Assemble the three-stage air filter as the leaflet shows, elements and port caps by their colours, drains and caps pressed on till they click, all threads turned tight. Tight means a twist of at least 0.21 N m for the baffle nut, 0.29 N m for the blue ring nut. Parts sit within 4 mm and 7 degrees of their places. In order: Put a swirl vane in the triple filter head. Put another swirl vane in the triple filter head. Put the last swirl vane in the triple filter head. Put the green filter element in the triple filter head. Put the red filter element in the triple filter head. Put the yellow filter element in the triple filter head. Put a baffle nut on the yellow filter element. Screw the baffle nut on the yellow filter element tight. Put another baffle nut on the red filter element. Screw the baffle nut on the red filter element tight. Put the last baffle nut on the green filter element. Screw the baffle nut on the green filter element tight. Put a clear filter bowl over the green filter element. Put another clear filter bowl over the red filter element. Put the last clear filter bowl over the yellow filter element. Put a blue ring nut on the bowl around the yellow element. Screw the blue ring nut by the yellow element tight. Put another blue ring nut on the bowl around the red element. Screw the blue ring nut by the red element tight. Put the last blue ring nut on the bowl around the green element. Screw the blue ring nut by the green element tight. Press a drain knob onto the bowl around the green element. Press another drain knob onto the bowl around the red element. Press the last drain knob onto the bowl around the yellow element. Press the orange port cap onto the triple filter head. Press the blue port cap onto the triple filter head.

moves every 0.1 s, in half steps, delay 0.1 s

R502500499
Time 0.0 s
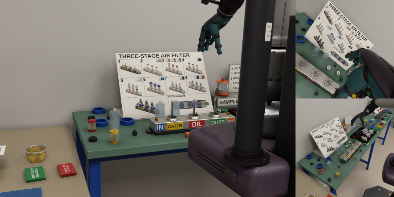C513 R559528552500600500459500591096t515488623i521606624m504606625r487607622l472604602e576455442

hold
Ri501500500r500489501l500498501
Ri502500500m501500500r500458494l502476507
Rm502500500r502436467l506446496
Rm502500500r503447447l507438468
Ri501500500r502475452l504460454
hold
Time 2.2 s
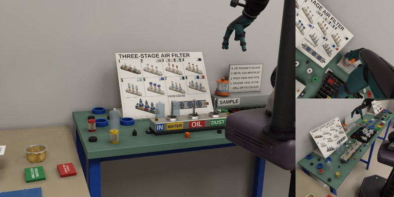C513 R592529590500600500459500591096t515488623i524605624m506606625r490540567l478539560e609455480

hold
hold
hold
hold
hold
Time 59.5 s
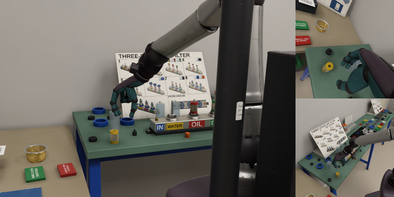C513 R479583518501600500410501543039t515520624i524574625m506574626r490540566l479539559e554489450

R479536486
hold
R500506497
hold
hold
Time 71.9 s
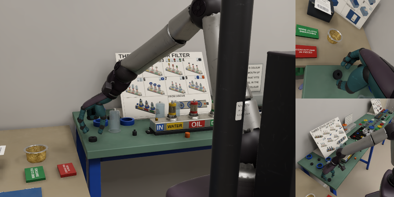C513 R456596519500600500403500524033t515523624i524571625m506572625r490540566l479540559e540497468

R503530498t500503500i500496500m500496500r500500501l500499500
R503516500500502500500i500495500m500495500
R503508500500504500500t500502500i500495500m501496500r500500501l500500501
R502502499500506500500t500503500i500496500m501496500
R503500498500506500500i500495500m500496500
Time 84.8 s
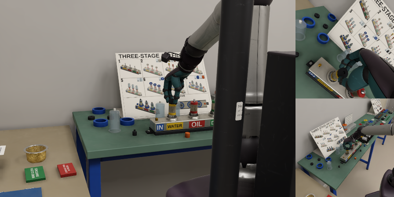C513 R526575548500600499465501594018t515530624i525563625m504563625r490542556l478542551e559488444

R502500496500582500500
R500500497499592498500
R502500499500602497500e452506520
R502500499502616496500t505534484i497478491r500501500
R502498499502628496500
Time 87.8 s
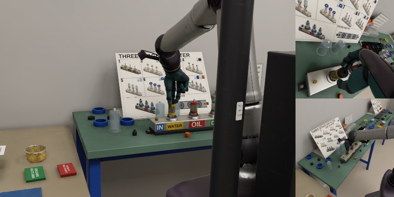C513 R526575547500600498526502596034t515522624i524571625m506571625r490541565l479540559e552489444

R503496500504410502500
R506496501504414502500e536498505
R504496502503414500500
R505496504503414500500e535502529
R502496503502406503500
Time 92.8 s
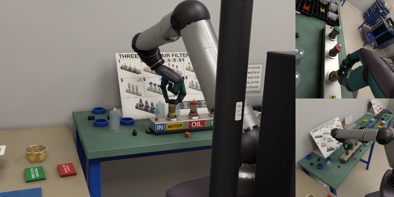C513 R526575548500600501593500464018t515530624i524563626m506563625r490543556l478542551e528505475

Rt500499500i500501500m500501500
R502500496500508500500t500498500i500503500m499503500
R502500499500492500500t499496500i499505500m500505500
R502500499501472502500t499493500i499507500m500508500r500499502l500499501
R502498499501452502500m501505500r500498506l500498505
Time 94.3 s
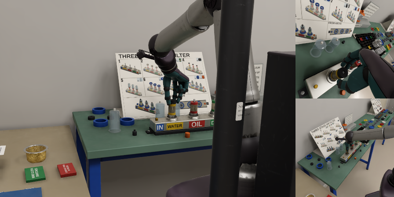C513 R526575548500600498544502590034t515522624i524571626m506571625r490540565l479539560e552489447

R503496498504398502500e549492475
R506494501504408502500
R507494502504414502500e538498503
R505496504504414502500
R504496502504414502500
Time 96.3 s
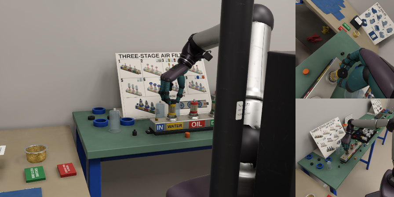C513 R526575548500600500411500455021t515528624i524564626m506564625r490540565l478539559e575503482

R502498499500508500500t503531487i497482493m499485493r500500497
R500498497500526500500t503525491i497485495m500488495r500500497l501501497
R500498497500554500500
R500498497500586500500r500500497
R500498497500614500500r500500497l500500498
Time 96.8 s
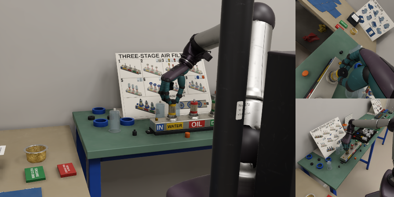C513 R526575548500600500404500471019t515529624i524563626m506564625r490540561l479540555e575500476

R502498496500630500500
R502500496500638500500t504528489i497484494m499487494r500501497l500500498
R502500496500636500500t504532486i497482493m499485493l500501498
R502498496503630500500t505535484i497480492m499483492
R503500498503618500500r499501499
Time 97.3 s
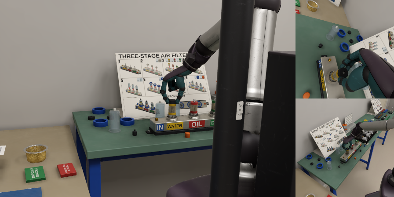C513 R526575548501600499417501556019t514530624i524563625m506564625r491541557l479541552e566490454

R502498496503606500500l500501499
R502498496503594500500r499502499
R500498497503586500500
R500498497502582499500
R500498497500582500500e474500492
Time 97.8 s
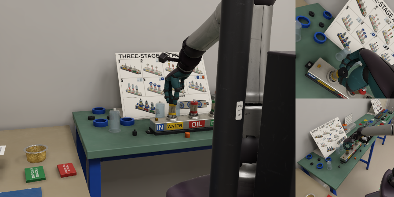C513 R526575548500600499472501596018t514530624i525563625m506564625r490543556l478542551e560488444

R500500497500588500500
R500498497502596499500
R500498497502608496500e453508534
R502498499502622496500
R502498499502634496500t506534484i495479491m499482492
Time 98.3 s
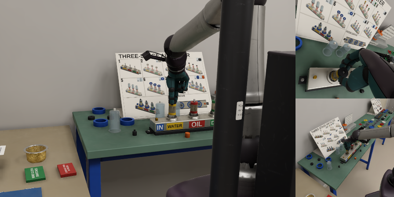C513 R526575548499600499536501593018t514530624i525563626m506564625r490543556l478542551e553489448

R502498499500640497500
R502498499500642497500
R500498497499642498500
R500498497499640498500t503535484m501485493
R500498497499640498500
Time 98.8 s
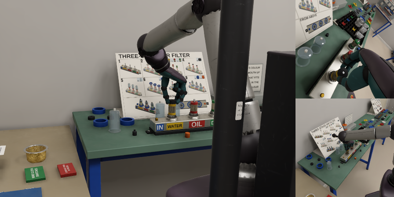C513 R526575548499600500597501524018t518529624i522564625m505562624r490543556l478542551e537497465

R500498497499630498500
R502498499499610498500t501535484
R502498499497580500500t500521493i500487496m500491496
Rt500502500i500499500m500499500
R502498499498516501500t500498500i499502500m500502500
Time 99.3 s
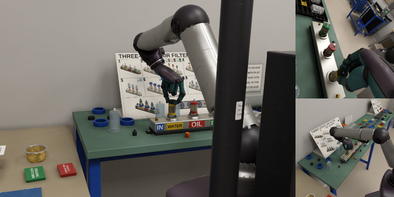C513 R526575548500600500586500449019t517529624i523564625m506563625r490543556l478542551e530506479

R502498499500496500500t501497500i499504500m500504500
R502500499500480500500t500494500i499507500m500507500r500499502l500499501
R502500499500458500500t499494500i501507500m500508500r500498504l500498504
R502498499500430500500t498496500i501503500m500504500r500499503l501497504
R502498496500398500500t498499500r500499506l501499505
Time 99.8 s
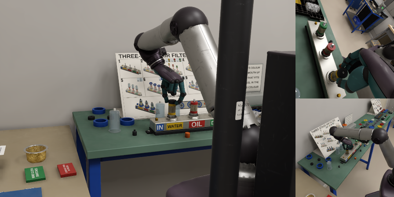C513 R526575548500600500591500457035t517522624i522572626m506571625r490541558l478540553e531504475

R503498498500372500500t499501500i501499500
R502498496500356500500r500500504l500500502
R502498499502350499500r500500502l500500502
R500498497502348499500r500500502
R500498497502350499500
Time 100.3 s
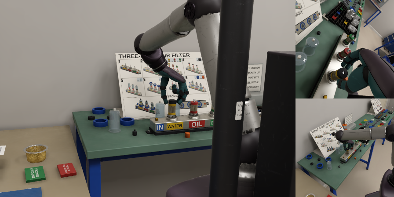C513 R526575548500600499590501543034t515522624i523571626m506571625r490541564l478539558e543493457

R502498496503356500500l501500502
R502498496503364500500r500499501
R503496498503380500500
R503496498503394500500e548494468
R504496499504406502500
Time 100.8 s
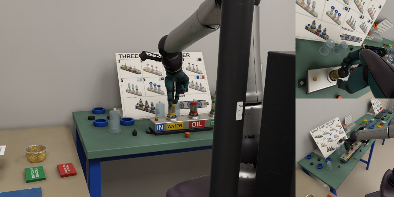C513 R526576547500600498518502598034t515522624i524571626m506571625r490540566l479539560e556488445

R506496501502412503500e539500498
R504496502502414503500
R505496504501414502500e538502523
R504496505502410503500
R502494503502402503500
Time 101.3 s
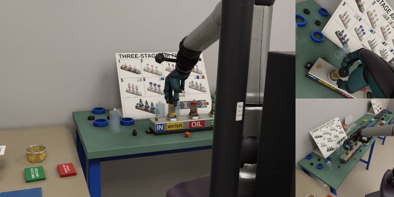C513 R526576547501600499458502591034t515522624i524571626m506571625r490540566l479539560e563489447

R501494502501392504500
R501496502501378504500
R501496502501364504500e572542613
R501496502501354504500
R503496500498352504500t500505500i500494500m500496500
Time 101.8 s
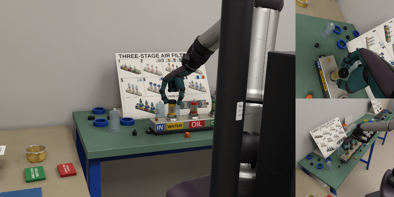C513 R526575548502600500406502533034t515522624i524572626m506571625r490540566l479539560e574494464

R506498501498370504500
R506500501497394502500i500494499m500496500
R504500499498432501500t499499500i500493499m500496500
Ri500499500m500496500
Rm500496500
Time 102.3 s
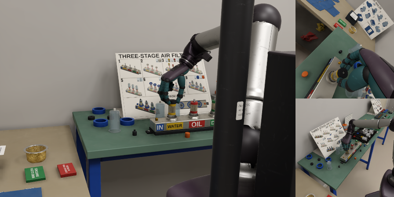C513 R526575548500600501409500459025t515526624i524565625m506566625r490540566l479539560e579505482

Rm500498500
Rt501514497i499492498m500495498r500500499l500500499
Rt503528491i498485496m500488495r500500497l500500497
Rt505538483i497480492m499482491
R502498499500504500500t504532487i497483494m499484493r500500497
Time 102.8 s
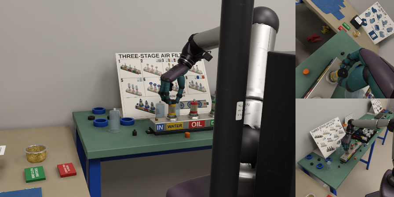C513 R526575548500600500410500456020t515529624i524563626m506564625r490540564l479539558e579505483

R502498499500522500500i497482493r500500497l501501498
R502498499500548500500m500484493l501501498
R502498499500582500500t504532486i498481493r500500497l501501498
R502498499500610500500t504533486r500501497l500500498
R502498499500628500500t504535484i497480492m500483492l500500498
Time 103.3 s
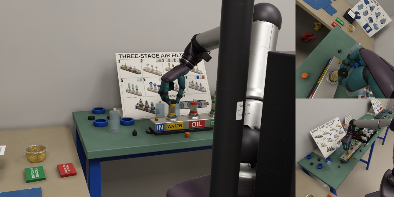C513 R526575548500600500401500483019t515529624i524563625m505563625r490540560l479540555e578499473

R502500496500636500500t504536484r500501497l500500498
R502500496502636499500m500482492l500501498
R503500498503632500500r500501498l500501498
R503500498503622500500
R505500496503610500500
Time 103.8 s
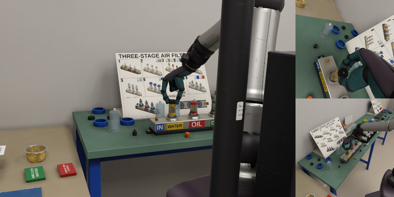C513 R526575548501600499426501568019t514529624i524563625m507563625r490541557l478541552e566490451

R502498496503596500500r499502499
R502498496503586500500
R502500496500584500500
R502500496500584500500
R502500496499592498500e471502508
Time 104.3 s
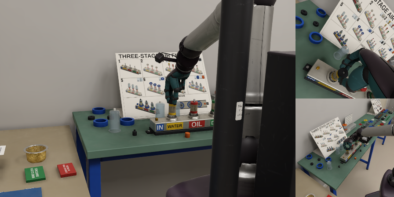C513 R526575548499600499483501599019t514530624i524563625m507564625r490543556l478541551e560488444

R502500496500600497500
R502498496502598496500t507535484m498481490
R503498498502588496500
R503498498502572496500
R503498498500558497500
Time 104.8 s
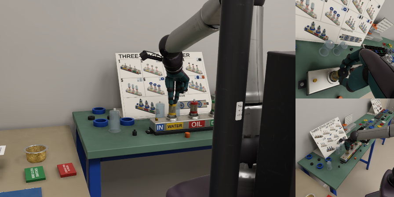C513 R526575548499600500544501590018t514530624i524563625m505564625r490543556l478541551e554489449

R503498498500548497500
R502498496499542498500
R502498496499534498500
R504498495499526498500
R504498495499520498500
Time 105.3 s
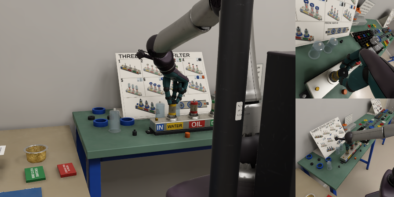C513 R526575548499600501569500573018t512530624i524563625m505564625r490543556l478541551e551491454

R504498495499516498500t510535484i497479492m500480491
R505498496499516498500
R503498498499514498500
R503498498499514498500
R500498497497514500500
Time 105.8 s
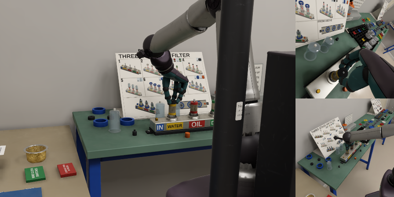C513 R526575548500600501576500565018t513530624i527561625m508565625r490543556l478541551e549491456

R500498497497514500500t511535484
R502498496499514498500
R502500496499514498500
R502498496500514500500t513536484m497479490
R502498496500520500500
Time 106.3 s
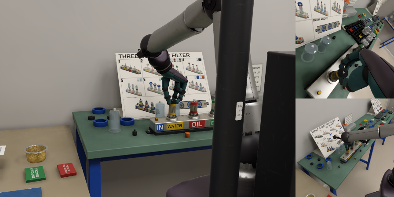C513 R526575548500600500582500558018t512530624i527561625m508565625r490543556l478541551e548492458

R503498498500526500500
R502500499499528498500t512535483i493479491m501482491
R502500499497524500500i492478490
R502500499498520501500
R502500499500516500500
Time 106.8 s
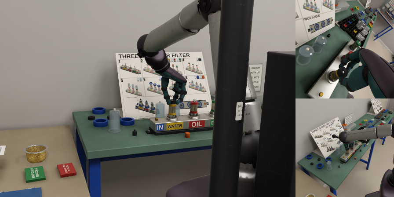C513 R526575548500600500589500545018t514530624i524564626m504562625r490543556l478541551e545494461

R500498500500514500500m501485492
R500498500500514500500
R500498500501514502500
R502498499500500500500
hold
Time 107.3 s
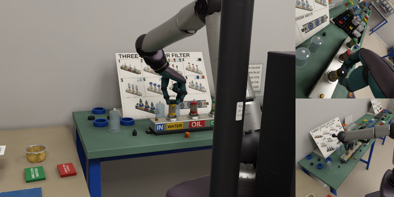C513 R526575547500600500593500536019t514530624i520565626m505561625r490543556l478541551e544494463

hold
hold
hold
R502498499500498500500t509531487i501478492m500487494
R502498499500494500500t504514496i501491498m500495498
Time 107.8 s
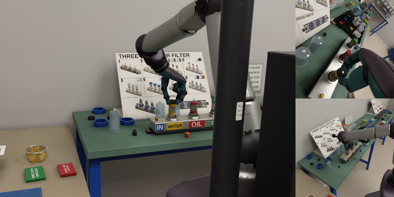C513 R526575547501600500592499539018t514530624i520565626m505561624r490543556l478541551e544494462

Rt500499500i499501500m500501500
Rt500497500i498503500m500503500
Rt500495500i499504500m500505500
Rt501491500i500508499m500510500r500498504l500499502
Rt501493500i502507499m501511500r500499503l501498505
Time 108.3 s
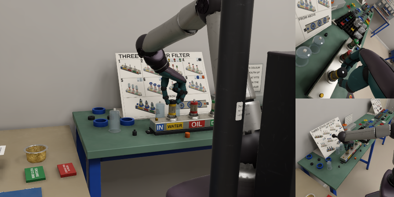C513 R526575547501600500591499542029t514524624i521570626m505567625r490543556l478541552e545494462

Rt501496500i502503499m501506500r500498507l500499504
Ri502499500
Rt500501500i502498500r500500504l500500502
Rr500500502
R504500499r500500502
Rl501500502
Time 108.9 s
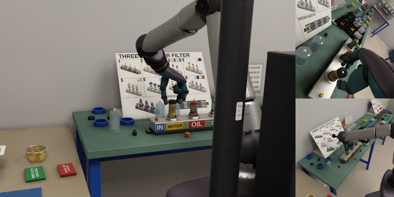C513 R526575547501600500591499541037t515521624i524572625m506573625r490541564l478540557e545494462

Rr500500502
hold
Rl500500501
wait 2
R502480499
R496462501501496502500
R475452510501480502500
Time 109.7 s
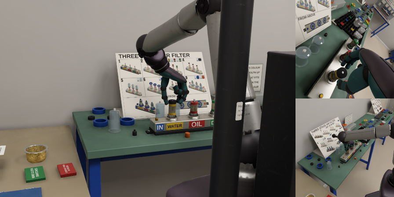C513 R526574547501600500591499541037t515521624i524572625m506573625r490541566l478540559e545494461

R447458520500462500500
R410480537500444500500
R378504549500432500500
R354526557500424500500
R346538559500420500500t500499500i500501500
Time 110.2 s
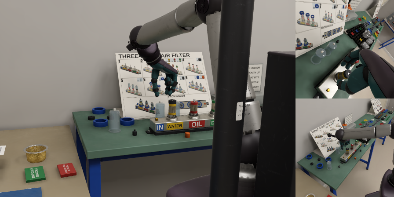C513 R512569554501600500574500567037t515521624i524572625m506573625r490541566l478540559e542495465

R342544561501416502500
R342548561501414502500
R342550561501412502500
R342550561500412503500m500501500
R344550563500412503500e467576591
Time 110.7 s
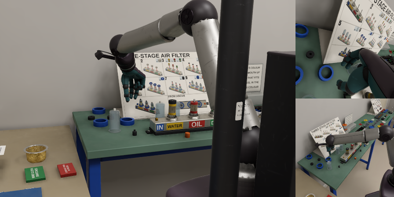C513 R480579566502600499525500597038t515520624i524573625m506573625r490541566l478540559e533505478

R347550563501414504500e466590597
R357552560502422503500e465602595
R371550552502432503500e461606583
R407546539502448503500
R443536524501464504500
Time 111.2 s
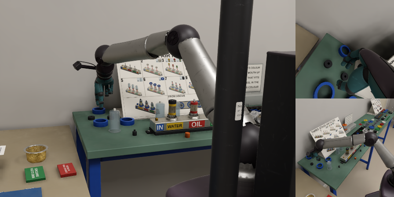C513 R451589578502600499471501596038t515520624i524573625m506574625r490541566l478540559e526524495

R474524512501478504500
hold
R498504501501496502500
hold
hold
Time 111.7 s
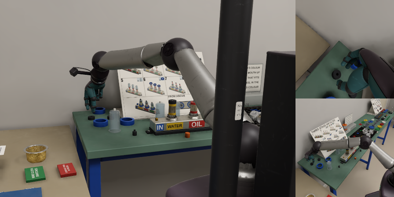C513 R445593581500600500459500591038t515520624i524573625m506574625r490541566l478540559e525528498

hold
R502508499m500501500
R502518499t501505500i500498500m500498500r500500499
R500532500t500502500r500499500
R500538500t501505500i500497500r500500499
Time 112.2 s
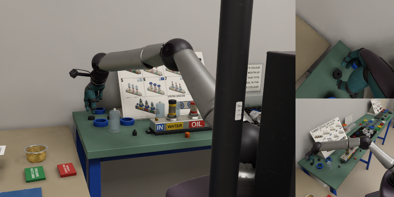C513 R445596581500600500459500591034t515523624i524572625m506573625r490541566l478540559e525528499

R502536499t500500501m500498500r500500501
R503530498t500505500i499497500r500500499
R503518498500502500500t500502500i500496500m500497500r500500501
R503508500500504500500t500505500i500495500m500496501
R503502500500506500500i500496500
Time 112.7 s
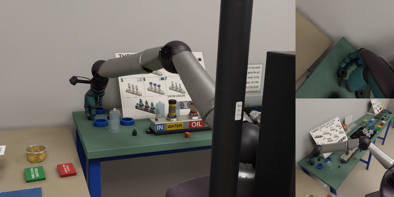C513 R445601581500600500460500592026t515527624i524567625m506569625r490540566l478540559e524530499

R503498500500506500500t500503500i500495500m500496500
Rt500499500i500499500m500495500
Ri500501500m500495500
Rt500504499i500497499m500499499
Rt501514497i499493499m500497498r500500498l501500499
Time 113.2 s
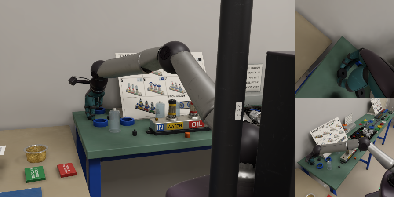C513 R445601581500600500462500593024t515526625i524565625m506565626r490540566l478540559e523530499

Rt501516496i499492498m500496498r500500497l501500497
Rt501512497i499494499
R503496498t501515496i499492498m500494498r500500497
R508482497t502516495i499491497m500493497r500500497l501500498
R518464494500498500500t502517495i498490497m500492497l501501498
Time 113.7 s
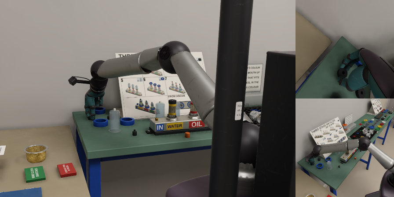C513 R445601581500600500462500593020t515529624i524564626m506565625r490540562l479540556e523530499

R551446488500492500500r500500497l500501498
R587434478500484500500l500500498
R624432470500478500500r500501497l500500498
R647436462498474501500t503518495i499490497m500492497l500501498
R661440459498472501500t503520494i498489497m500491497r500501497l500501498
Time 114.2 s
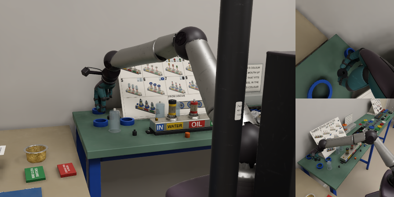C513 R462589577500600500453500588020t515529624i524564626m506565625r490541558l479541553e540515494

R664442457500472500500t503522493i498487496m500490496r500501498e653432455
R665442456500472500500l500501499
R665444456500470500500r500501499
R667444457500470500500t503522492r500501499
R667444457497470500500
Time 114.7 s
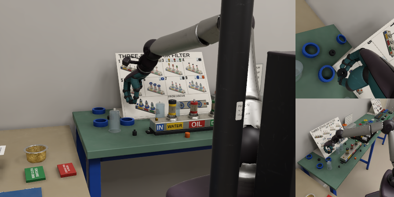C513 R494578568500600501437499577020t515530624i524564626m506565625r490542556l478542551e569503483

R665444458497470500500
R665442458497470500500e623496433
R667444457498470501500e616504431
R665448456498472501500e607510430
R659462458500472500500e599518439
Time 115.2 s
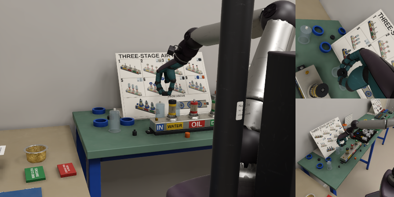C513 R527568560500600500423500563020t515530624i524564626m506565625r490542556l478542551e593502469

R645480461500472500500e589526451
R609504471498478501500e571526471
R571522481498484501500
R537524489
hold
